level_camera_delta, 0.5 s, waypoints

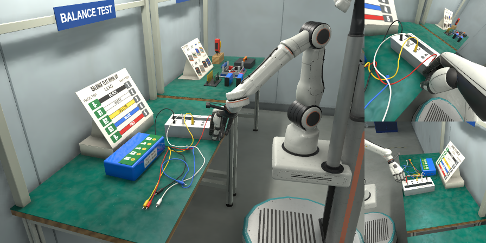R 120 700 1345, -23 97 2, -5 -3 100, 17, tips 21 59 177, 29 115 183, 7 79 181, -17 74 173, -39 81 155. Base. Camera 756, -2 42 91, 100 5 0

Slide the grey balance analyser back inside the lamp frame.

R505508502495502501507t500501500i501527495m499495497r500501500l500496500 B500500500
